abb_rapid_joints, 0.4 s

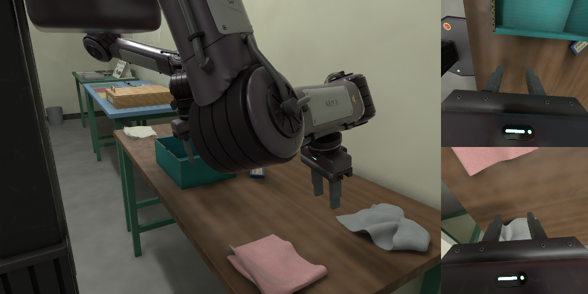R joints 8 23 -22 91 -59 -67 92, 460 -172 123, 22 1 -98, 17 98 4, 46. L joints 11 51 -53 116 -60 -57 30, 310 175 133, 18 0 -98, 98 1 18, 42. Torso joints 945. Base. Camera -32 -578 446, 46 83 -33, 88 -48 0
T_ROB_R: MoveAbsJ [8.0,23.3,-22.4,91.4,-58.6,-66.6,92.2], vmax, fine, tool0;
T_ROB_R: g_MoveTo 46.4;
T_ROB_L: MoveAbsJ [10.7,50.6,-52.9,116.2,-60.0,-57.0,30.4], vmax, fine, tool0;
T_ROB_L: g_MoveTo 42.3;
Set_torso [944.8];
Set_base [0.0,0.0,0.0];

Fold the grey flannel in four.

T_ROB_R: MoveAbsJ [18.9,17.8,-29.1,75.6,-48.9,-67.6,88.1], vmax, fine, tool0;
T_ROB_R: g_MoveTo 46.5;
T_ROB_L: MoveAbsJ [10.6,50.7,-52.9,116.3,-60.0,-57.1,30.4], vmax, fine, tool0;
Set_base [0.0,-0.2,0.0];
